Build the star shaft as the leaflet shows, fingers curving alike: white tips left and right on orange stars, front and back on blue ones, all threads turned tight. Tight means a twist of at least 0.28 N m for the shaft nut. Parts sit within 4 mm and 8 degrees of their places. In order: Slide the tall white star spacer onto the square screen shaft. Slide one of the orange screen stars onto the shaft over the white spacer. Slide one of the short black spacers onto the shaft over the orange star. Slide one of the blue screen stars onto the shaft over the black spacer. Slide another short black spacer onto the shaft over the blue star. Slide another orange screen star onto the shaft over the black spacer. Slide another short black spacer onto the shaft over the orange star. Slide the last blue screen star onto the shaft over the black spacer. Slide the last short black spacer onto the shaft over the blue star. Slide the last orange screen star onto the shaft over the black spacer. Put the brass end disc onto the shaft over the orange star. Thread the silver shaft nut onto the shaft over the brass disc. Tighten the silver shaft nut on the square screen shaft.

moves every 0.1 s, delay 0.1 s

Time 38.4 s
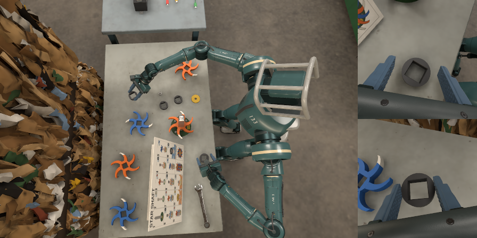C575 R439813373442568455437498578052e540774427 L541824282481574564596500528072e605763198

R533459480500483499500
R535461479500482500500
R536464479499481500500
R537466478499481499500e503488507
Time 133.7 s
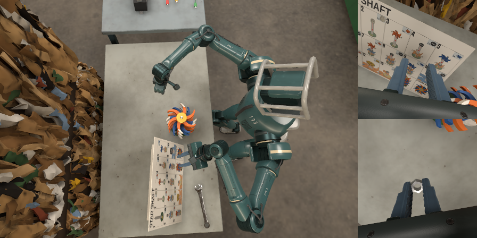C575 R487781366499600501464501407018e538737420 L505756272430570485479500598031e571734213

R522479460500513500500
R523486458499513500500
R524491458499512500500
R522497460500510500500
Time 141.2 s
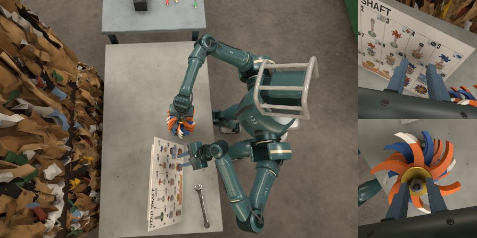C575 R508779330501600500400501499029e536726400 L505756272430570485479500598031e571734213

R500500501499446500500
R500500501500446500500e497508500
R500500500500447500500
R500500499499447500500
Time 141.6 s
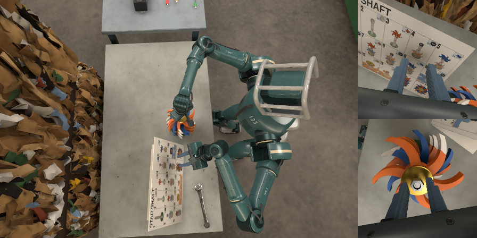C575 R508779330500600500432500426029e535730400 L505756272431570485479500598031e571734213

R500501500499446500500
R500501501500446501500
R500500500500446500500e498505499
R500500499500450500500
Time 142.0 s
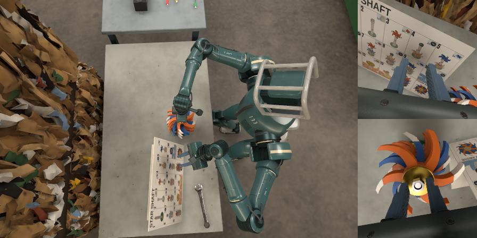C575 R508779330500600500516500401029e533735400 L505756272430570485479500598031e571734213

R500500500499469500500
R500500500500489500500
hold
R500500500500500500471
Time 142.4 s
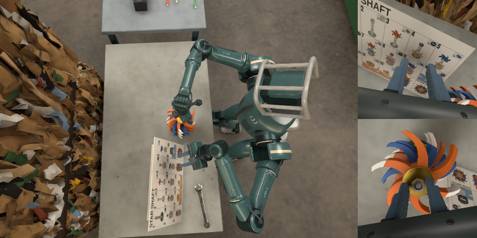C575 R508779330500600500551500414029e533736400 L505756272430570485479500598031e571734213

hold
hold
hold
R499500501500504500500
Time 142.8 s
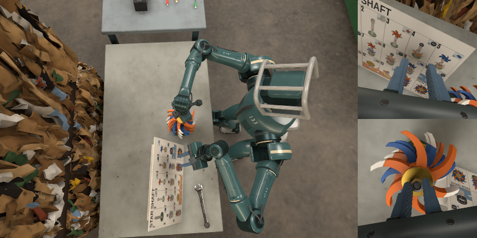C575 R509779330501600500552499414018e532736400 L505756272430570485479500598031e571734213

R499500501501522500500
R499500501501542500500
R499500501501552500500
R499500501501553500500e504490501
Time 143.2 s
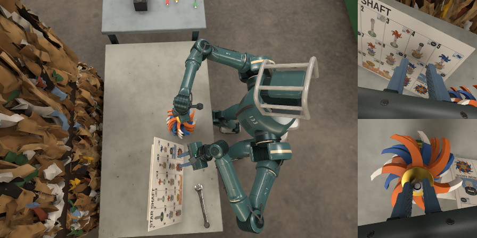C575 R509779330500600500513500401018e533735400 L505756272430570485479500598031e571734213

R499500501501553500500
R499500501501554499500
R499500501501554499500
R499500500501554500500
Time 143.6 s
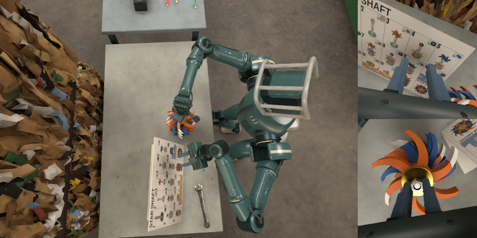C575 R509779330501600499439500421018e535731401 L505756272430570485479500598031e571734213

R499500500501553500500e505487498
R499500500501554499500
R499500500501554499500
R499500500501553499500
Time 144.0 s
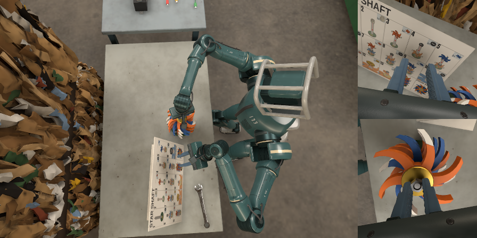C575 R509779330500600499402500478018e536727400 L505756272430570485479500598031e571734213

R499499500501553499500
R499499500501554499500e507486495
R499499500501554499500
R498499500501554500500
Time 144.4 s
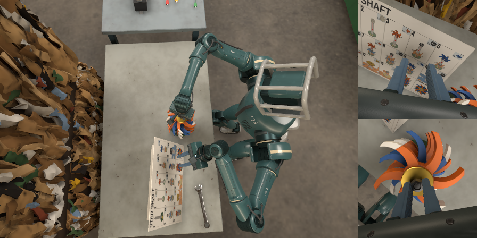C575 R509779330500600500421500561018e539721399 L505756272430570485479500598031e571734213

R498499500501553500500
R498499499501554500500
R498499500501554500500
R498499500500553500500e509485494
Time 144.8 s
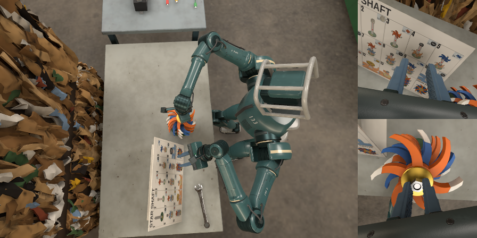C575 R509779330500600500478500598018e541718398 L505756272430570485479500598031e571734213

R498499500501553500500
R498499500501554500500
R498499500501554500500
R498499500501554500500
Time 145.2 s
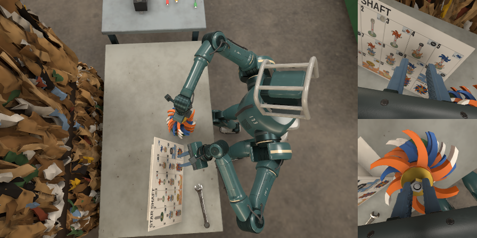C575 R509779330500600500562500579018e545711394 L505756272430570485479500598031e571734213

R498499500501553500500
R499499500501553499500
R499499500501554499500e514486486
R499499500501550499500
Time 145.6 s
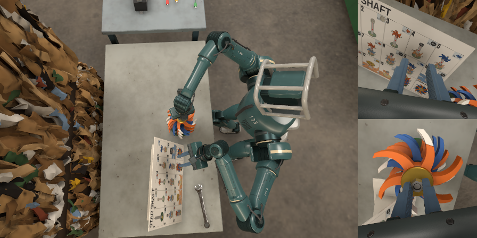C575 R509779330500600499599500512018e550705390 L505756272430570485479500598031e571734213

R499499500501532500500
R499499500501512500500
hold
hold
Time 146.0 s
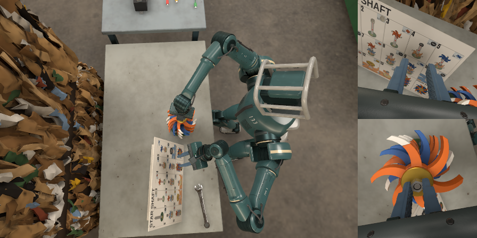C575 R509779330500600500597500474018e552704388 L505756272430570485479500598031e571734213

hold
R499500500500500500511
hold
hold
hold
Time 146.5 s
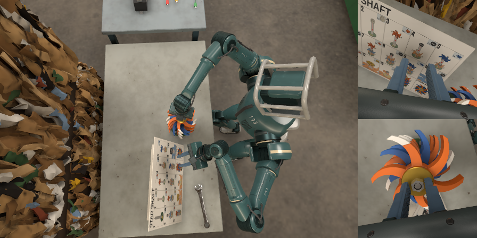C575 R508779330500600500597500474029e552704388 L505756272430570485479500598031e571734213

R501500500500496500500
R500500500500478500500
R500501500500458500500
R500500500500448500500
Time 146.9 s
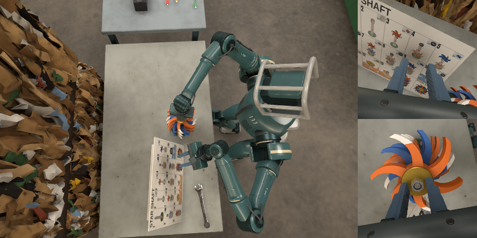C575 R508779330500600500600500496029e550706390 L505756272430570485479500598031e571734213

R500500500499447500500
R500500500499447500500
R500500501500446501500
R500500500500446501500
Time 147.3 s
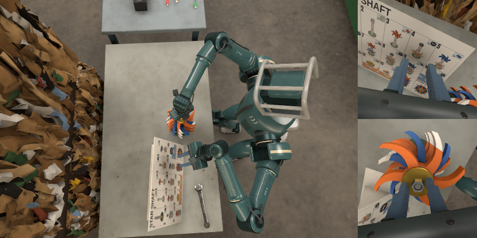C575 R508779330501600500579499562029e546711394 L505756272430570485479500598031e571734213

R500500500499447500500e492510506
R500500500499447500500
R500500500499446501500
R500500500499446501500
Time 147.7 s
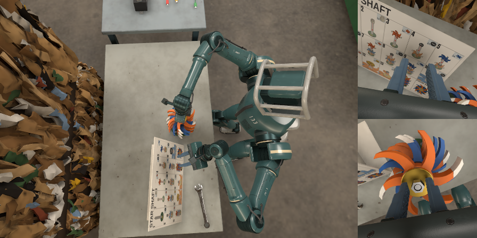C575 R508779330500600500500500600029e541717397 L505756272430570485479500598031e571734213

R500500500500447500500
R500500500500447500500
R500500500499446500500e495510503
R500500501499446501500
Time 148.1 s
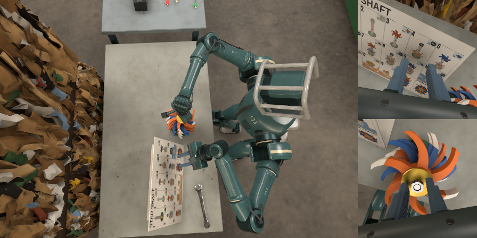C575 R508779330501600500428500569029e538722399 L505756272430570485479500598031e571734213

R500500500499446501500
R500501500500447500500
R499501500500447500500
R500500500500446500500e496509501
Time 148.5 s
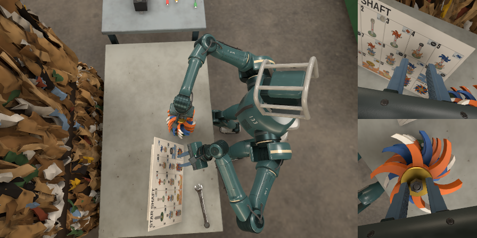C575 R508779330501600500400501496029e536728400 L505756272430570485479500598031e571734213

R500500501499446500500
R500500500499446500500
R500501500499447500500
R500500500499447501500e498505500
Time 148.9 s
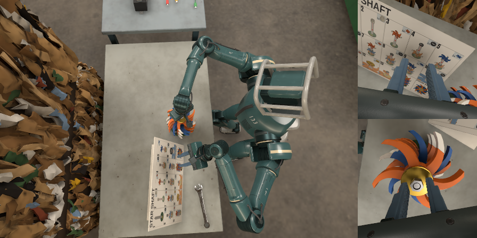C575 R508779330501600500427500432029e534731400 L505756272430570485479500598031e571734213

R500500500500446501500
R500499500500446501500
R500500500500450500500
R500501501500469500500
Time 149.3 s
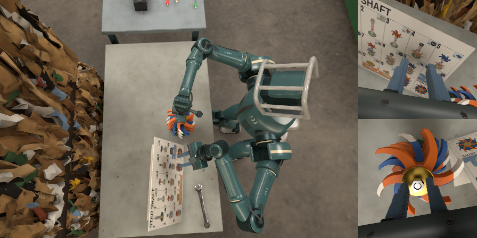C575 R508779330500600500507500400029e533735400 L505756272430570485479500598031e571734213

R500500500500489500500
hold
R500500500500500500471
hold
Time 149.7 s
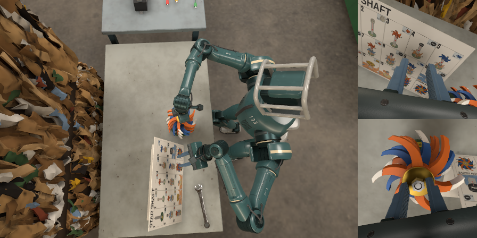C575 R508779330500600500526500403029e533735400 L505756272430570485479500598031e571734213

R500500500
hold
R500500501500504500500
R500500501500523500500
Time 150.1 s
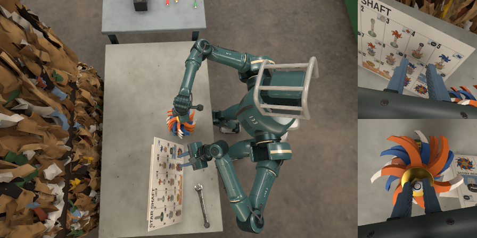C575 R508779330500600500525500403018e533735400 L505756272430570485479500598031e571734213

R500500501501543499500
R500500501501552499500
R500500501501554500500e504489501
R500500501501554500500
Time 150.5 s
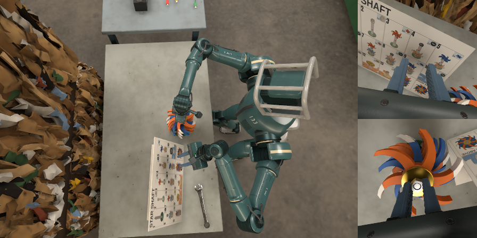C575 R508779330500600500473500404018e533734400 L505756272430570485479500598031e571734213

R500500500501555499500
R500500500501555499500
R499500500501554499500e505488498
R499500500501554499500
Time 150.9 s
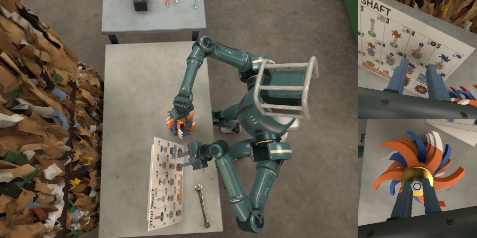C575 R509779330500600500412500453018e535730401 L505756272430570485479500598031e571734213

R499500500501554500500
R499499499501554500500
R499499499501554499500
R499499499501554499500e507487495
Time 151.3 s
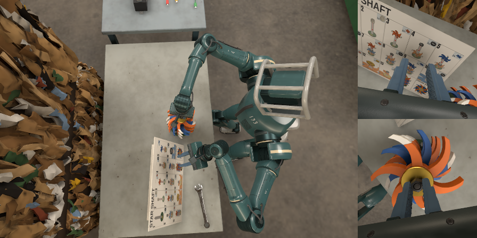C575 R509779330500600500405500532018e537725400 L505756272430570485479500598031e571734213

R498499499501554500500
R498499499501554500500
R498499499501554500500
R498499499501555500500
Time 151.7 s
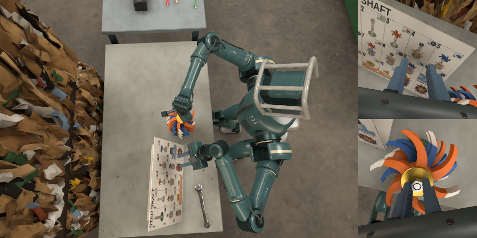C575 R509779330501600500457500590018e540720398 L505756272430570485479500598031e571734213

R498499500501555500500e509485494
R498499500501554500500
R498499500501554500500
R498499500501554500500
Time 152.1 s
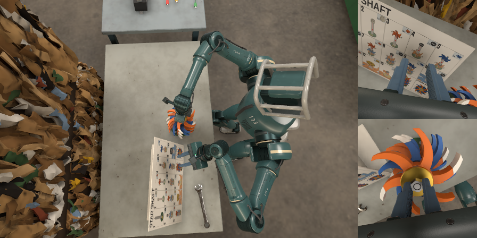C575 R509779330501600499536500593018e543714396 L505756272430570485479500598031e571734213

R498499500501555500500
R498499500502554500500e513485487
R498499500502554499500
R499499500501554499500
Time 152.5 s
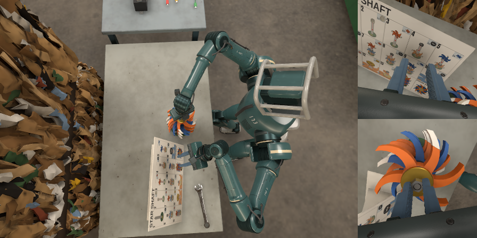C575 R509779330500600499593500538018e547709393 L505756272430570485479500598031e571734213

R499499500501551500500
R499499500501532500500
hold
hold
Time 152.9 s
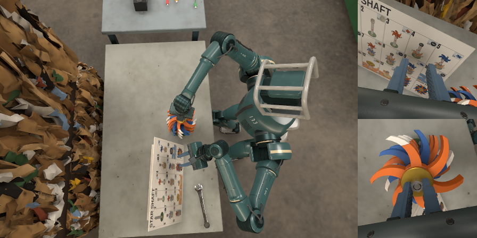C575 R509779330500600500596500471018e552704388 L505756272430570485479500598031e571734213

hold
hold
R499500500500500500511
hold
hold
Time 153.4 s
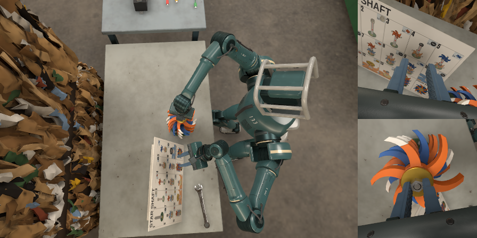C575 R508779330500600499595500470023e552704388 L505756272430570485479500598031e571734213

hold
R501500500501496500500
R501500500500477500500
R500500500500457500500
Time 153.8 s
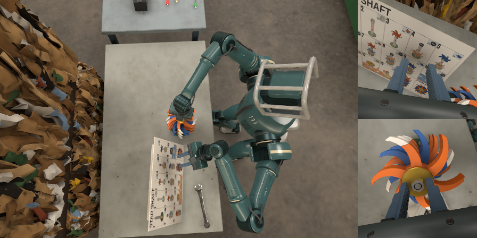C575 R508779330500600500596500472029e552704388 L505756272430570485479500598031e571734213

R499500501500448500500
R500500500499447500500
R500500500499447501500
R500500501500446501500e491510507
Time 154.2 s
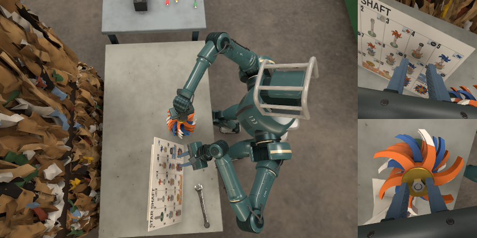C575 R508779330501600500586500550029e546711394 L505756272430570485479500598031e571734213

R500500500500446500500
R500500499499447500500
R500501500499447500500
R500500501499446501500
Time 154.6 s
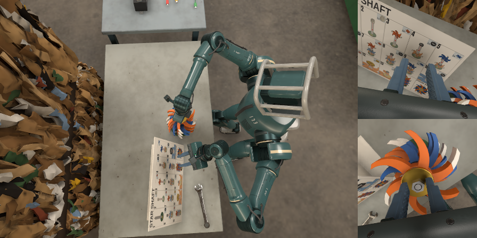C575 R508779330501600500524500597029e542716397 L505756272430570485479500598031e571734213

R500500500499446501500
R500500500500446500500e494511503
R500501500500447500500
R500500500500447500500
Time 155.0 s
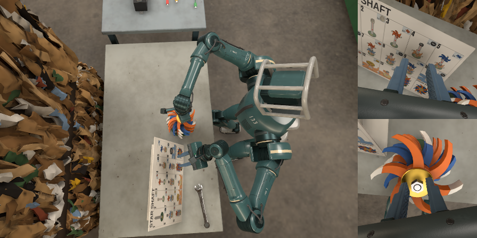C575 R508779330500600500455500589029e539720398 L505756272430570485479500598031e571734213

R500500501499447500500
R500500500499447501500e496509503
R500500500499446501500
R500500500500446500500
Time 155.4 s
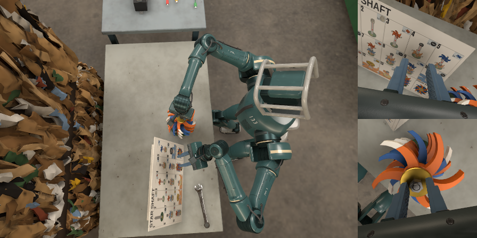C575 R508780330500600500405500530029e537725400 L505756272430570485479500598031e571734213

R500501501500446500500
R500500500499446500500e496508501
R500500500499446500500
R500500500499447500500
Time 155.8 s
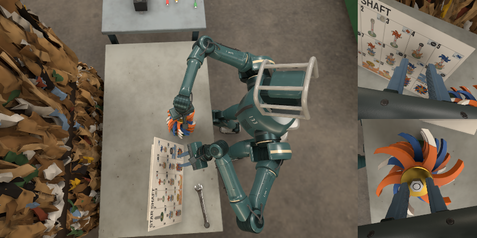C575 R508779330500600500413500451029e535730400 L505756272430570485479500598031e571734213

R500501500500447501500
R500500500500446501500
R500500500500446500500e498506499
R500500500499450500500
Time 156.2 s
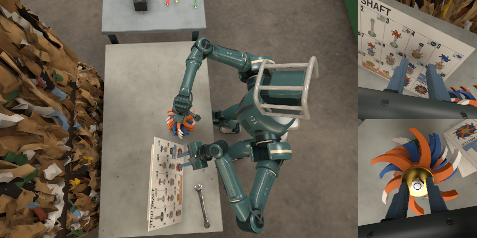C575 R508779330500600500484500401029e533735400 L505756272430570485479500598031e571734213

R500500500499469500500
R500500500500489500500
hold
R500500500500500500471
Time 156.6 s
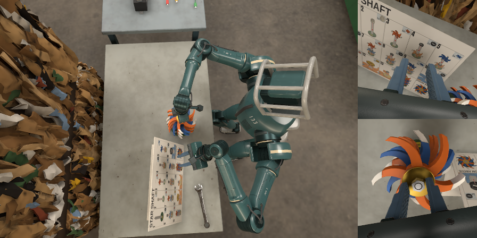C575 R508780330500600500522500402029e533736401 L505756272430570485479500598031e571734213

R500500500
hold
hold
R500500501501504500500
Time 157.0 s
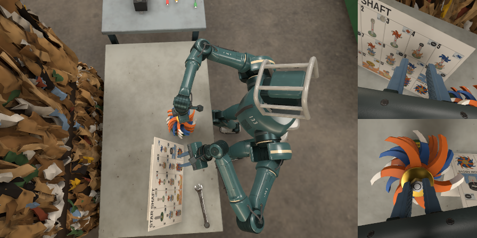C575 R508779330500600499522499402018e533736400 L505756272430570485479500598031e571734213

R500500501501522500500
R500500501501542500500
R500500501501552499500
R500500501501554499500e504489500
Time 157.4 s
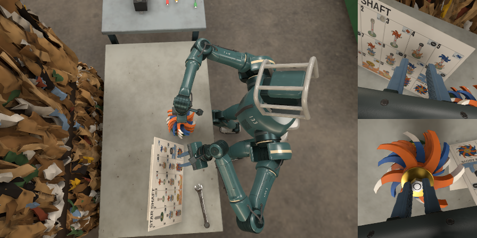C575 R508780330500600500480500402018e533734400 L505756272430570485479500598031e571734213

R500500501501554500500
R500500500501554500500
R500500500501553499500
R500500500501553499500
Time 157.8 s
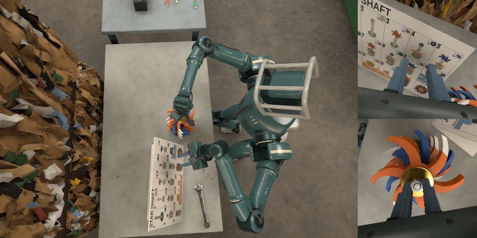C575 R509780330500600499415500447018e535730401 L505756272430570485479500598031e571734213

R499500500501554499500
R499500499501554499500e506487496
R499499499501553499500
R499499499501553499500
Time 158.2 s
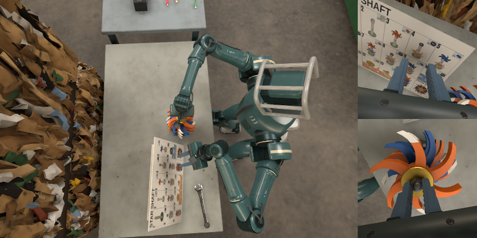C575 R509780330500600500403500524018e537725400 L505756272430570485479500598031e571734213

R498499499501554500500
R498499499501554500500
R498499499500554500500
R498499499500554500500e508486496
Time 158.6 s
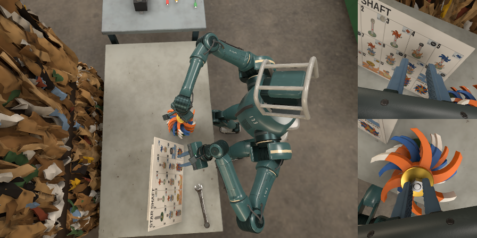C575 R509780330501600500441500581018e539722399 L505756272430570485479500598031e571734213

R498499499500553500500
R498499500501554500500
R498499500501554500500
R498499500501553500500
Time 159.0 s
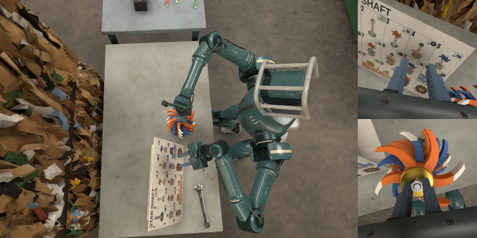C575 R509780330501600500518500598018e542716397 L505756272430570485479500598031e571734213

R498499500501553500500e510485491
R498499500501554500500
R498499500501554500500
R498499500501554499500
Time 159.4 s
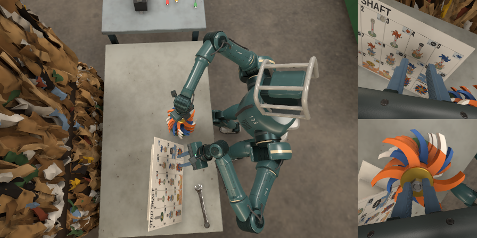C575 R509780330500600499588500547018e547709393 L505756272430570485479500598031e571734213

R499499500501553499500
R499499500501550499500
R499499500501532499500
hold
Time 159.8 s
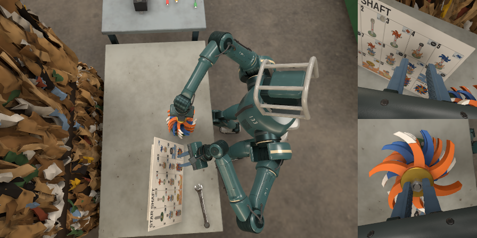C575 R509780330500600499598500481018e550705390 L505756272430570485479500598031e571734213

hold
hold
hold
R499500500500500500511
hold
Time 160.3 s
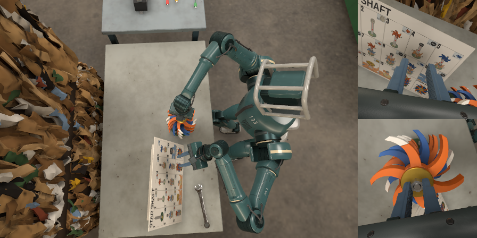C575 R509780330500600500596500471018e551705389 L505756272430570485479500598031e571734213

hold
hold
R501500500501496500500
R501500500500478500500
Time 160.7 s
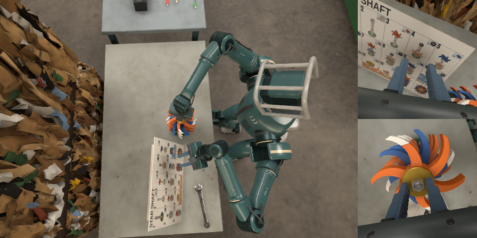C575 R508780330500600500596500472029e551705389 L505756272430570485479500598031e571734213

R500500500500458500500
R499501501500448500500e490511509
R500500500499446500500
R500499500499446500500
